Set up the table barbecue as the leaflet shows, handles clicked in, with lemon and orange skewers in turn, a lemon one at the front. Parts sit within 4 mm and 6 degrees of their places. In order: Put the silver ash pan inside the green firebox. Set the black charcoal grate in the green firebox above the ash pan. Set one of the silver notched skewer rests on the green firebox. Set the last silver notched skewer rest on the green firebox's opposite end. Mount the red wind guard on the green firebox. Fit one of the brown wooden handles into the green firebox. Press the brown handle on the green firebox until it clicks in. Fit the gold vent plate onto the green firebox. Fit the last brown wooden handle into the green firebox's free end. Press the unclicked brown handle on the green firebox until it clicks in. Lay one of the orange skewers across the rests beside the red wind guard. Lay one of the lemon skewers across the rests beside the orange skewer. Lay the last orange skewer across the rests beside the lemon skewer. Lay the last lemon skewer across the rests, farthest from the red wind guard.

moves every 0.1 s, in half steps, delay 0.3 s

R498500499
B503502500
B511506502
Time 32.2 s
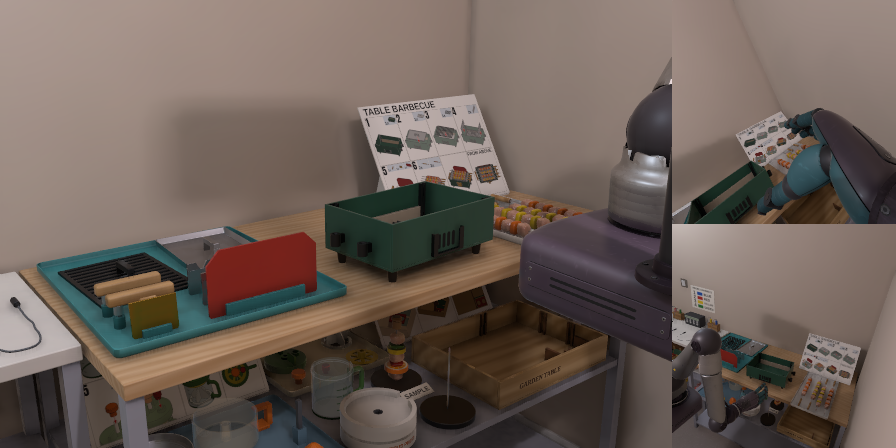C516 R629552543422526557544458579096t515488623i521606624m504606625r487607622l472604602e642467490

B522511503
B532517505
B541522506
B549526507
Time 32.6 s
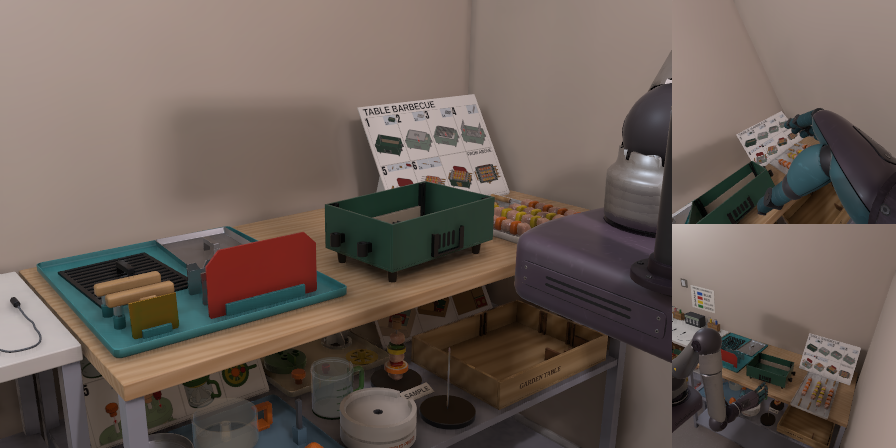C516 R626552545422525557544458579096t515488623i521606624m504606625r487607622l472604602e641467491

B555528507
B558530508
B559531508
B558531508
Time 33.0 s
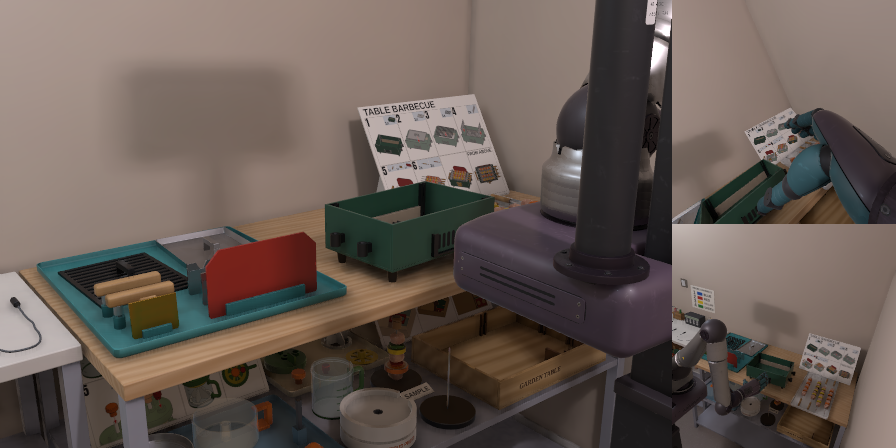C516 R603552557421526555542458580096t515488623i521606624m504606625r487607622l472604602e618467504

B556530508
B551527508
B544523506
B535518505
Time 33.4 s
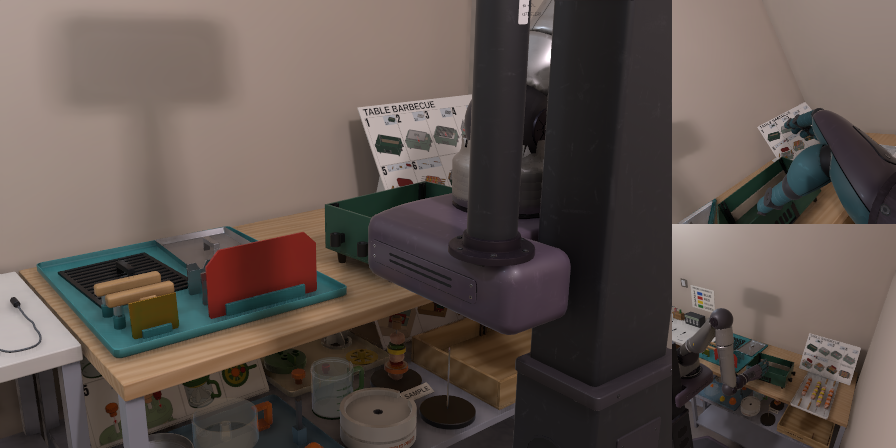C516 R576552572419526553540458581096t515488623i521606624m504606625r487607622l472604602e592467518

B526513504
B515508502
R504498498
hold
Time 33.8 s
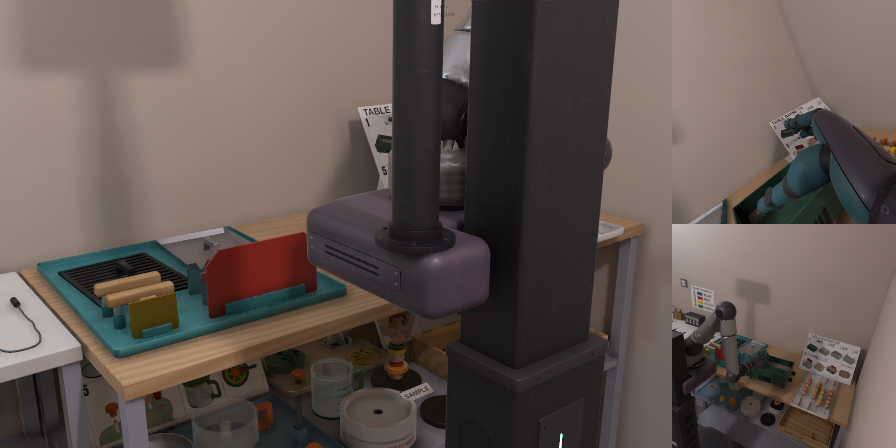C516 R559552580419526552539458582096t515488623i521606624m504606625r487607622l472604602e578467526

hold
hold
hold
hold
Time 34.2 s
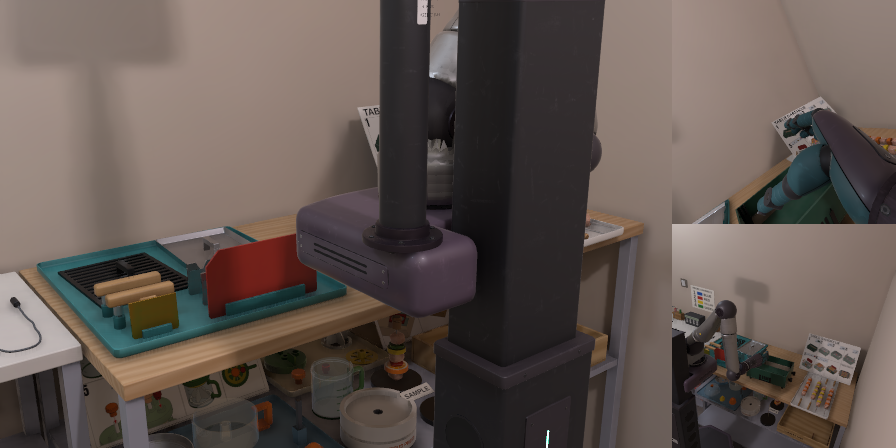C516 R558551580418526552539458582096t515488623i521606624m504606625r487607622l472604602e574467528

hold
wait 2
Ri501500500m501500500r500484501l500495502
Ri502500500r500456492l502471507
Ri502500500m502500500r502438465l506442491
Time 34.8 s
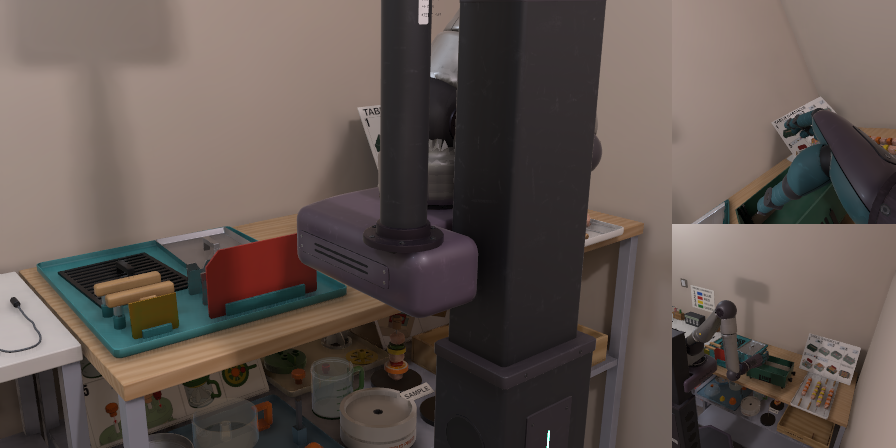C516 R557551581418526552539458582096t515488623i521606624m504606625r487607622l472604602e574467528

Rr503454448l507442463
Rl505469455
Rl501494468
hold
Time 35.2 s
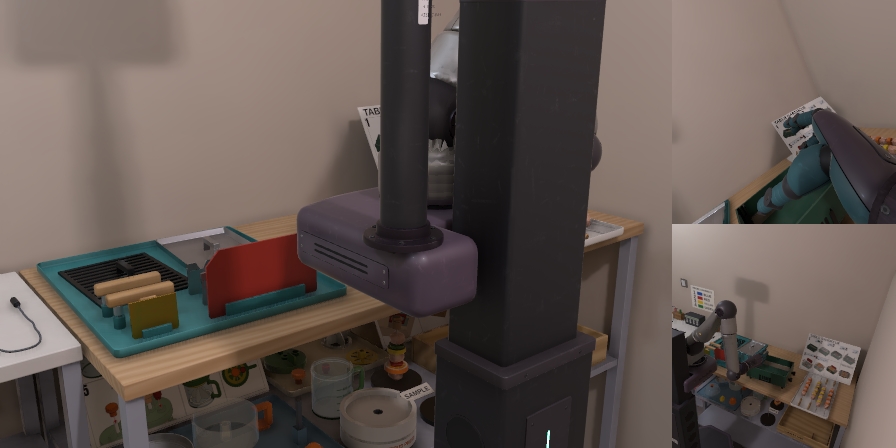C516 R557551581418526552539458582096t515488623i523605624m506606625r489548600l476556603e574467528

Rt500503501i500496501m500496500r500500496l500500495
R491500504497498498500t500512501i500485501m500488500l500500498
R480500509491496495500m500488500
R459502522483494490500t500512500i501489500m500488500
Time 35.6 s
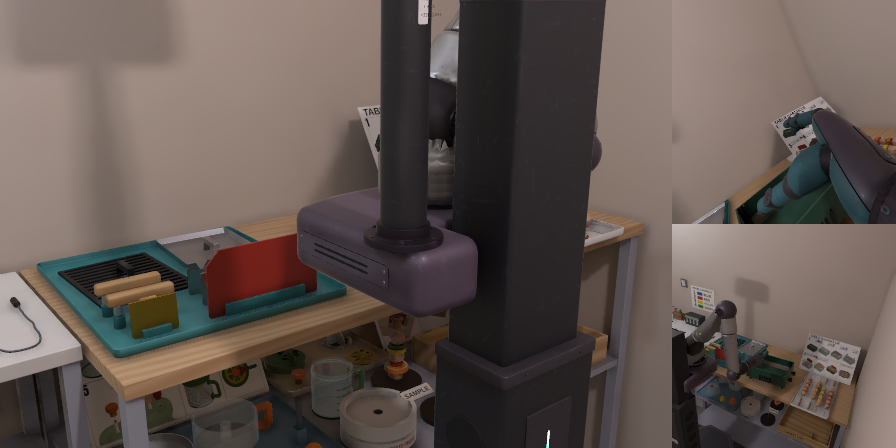C516 R557551581418526552539458582096t515488623i523605624m506606625r490540570l479539561e574467528

R439504531475490483500t500511500i501489500m500488500
R421506541469488479500t500513500i500488500m500488500
R413506548465488477500t500513500i500489500m500488500
R404508550461488476500t500511500i500488500m500488500
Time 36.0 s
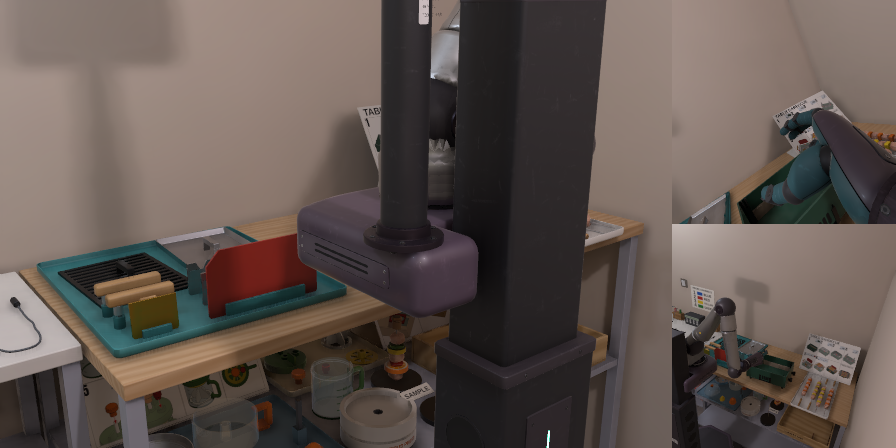C516 R553552583418532548535462586073t515502624i524589626m506591625r490540567l479539560e570465528

R399512551461490476500t500510500i500489500m500488500
R392514554461494476500t500509500i500494500m500495500
R385518554461496476500t500503500i500497500m500495500
R381520554461500476500t500503500
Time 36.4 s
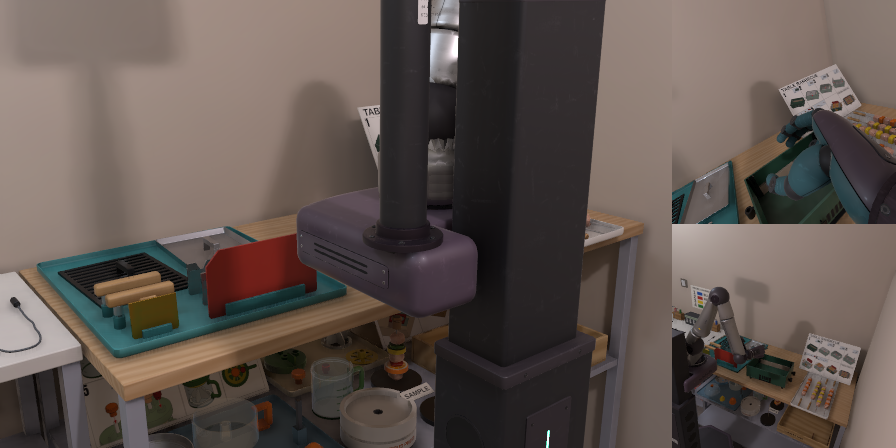C516 R538555591420552532524478595042t515517624i524573626m506575625r490540567l479539560e554456525

R377524552463504476500i500497500m500498500
R377526552467510478500t501510498i499494499m500496499r500501498l500500499
R377528549470516480500t500502500i500499500m500498500r500501499l501500500
R376532547474520482500i500502500m501500500
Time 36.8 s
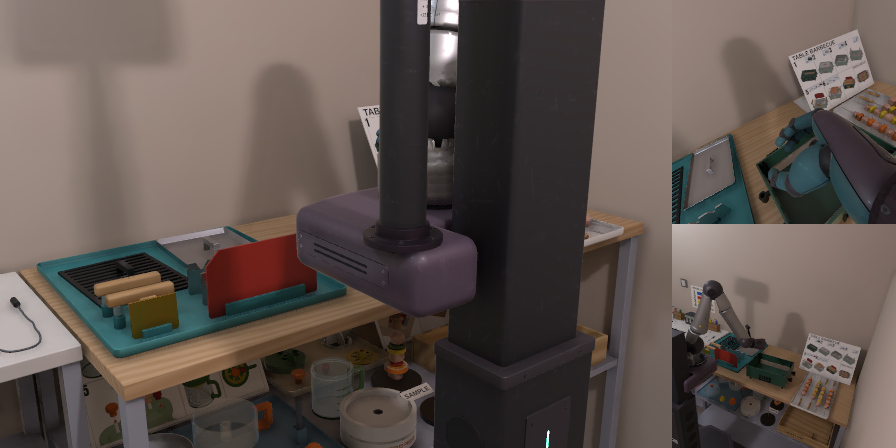C516 R518559600428568515520499598031t515523624i524568626m506569625r490540567l479539560e541452521

R376534542477522484500m500501500l500500501
R382536536482522484500m500501500
R393536531484522483500
R396536528486524485500
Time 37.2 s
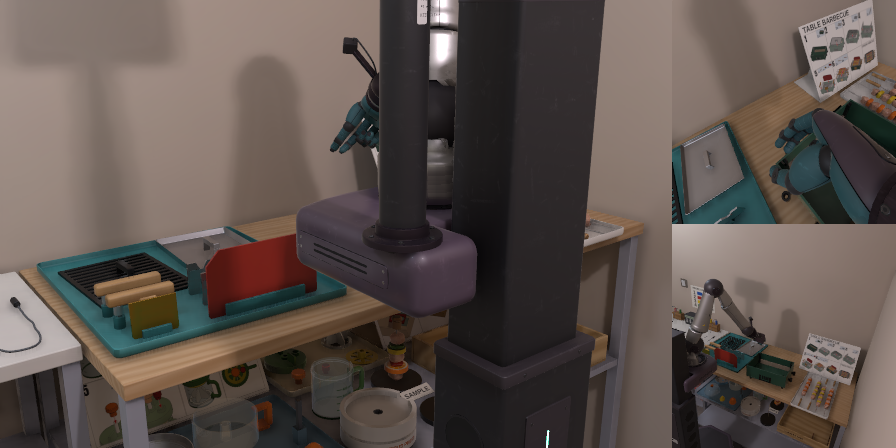C516 R496565609437578508529514595026t515526624i524567625m506567625r490541566l479539559e532452524

R394538529489526484500
R387542528493530481500
R381546526496534479500
R378552527499536478500e351576506
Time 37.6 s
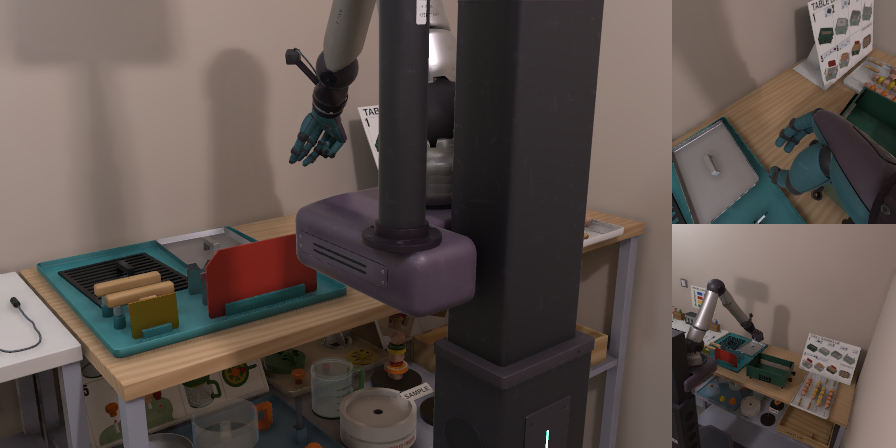C516 R477572615446584508544520588027t515526624i524568625m506568625r490541566l478539560e516456531

R378556524502538478500e359590506
R380560521505538477500e367604508
R381564519506540478500e387618521
R391570518506538478500e404630531
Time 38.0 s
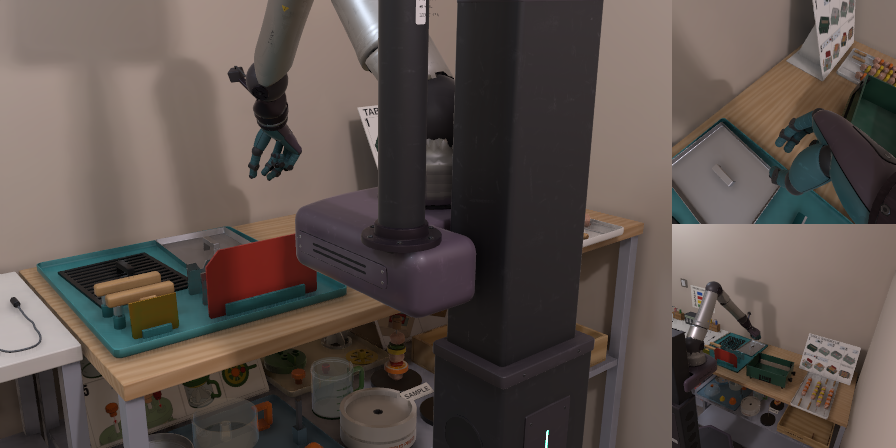C516 R456581621459590514563516576027t515526624i524568625m506568625r490541566l478539560e492466534

R410584513504532481500
R435588510504524486500e444626534
R465576504e471592532
R487554502
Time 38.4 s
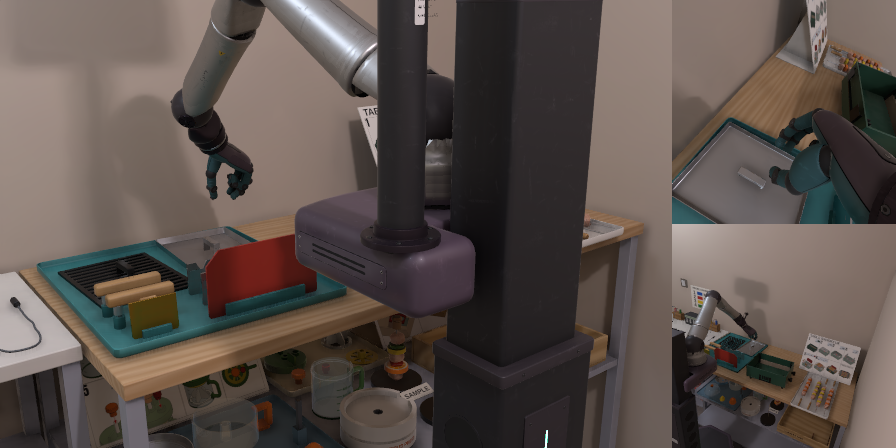C516 R434595625478594525582503558027t515526624i524568625m506568625r490541566l478539560e468492539

hold
R504510500
hold
hold
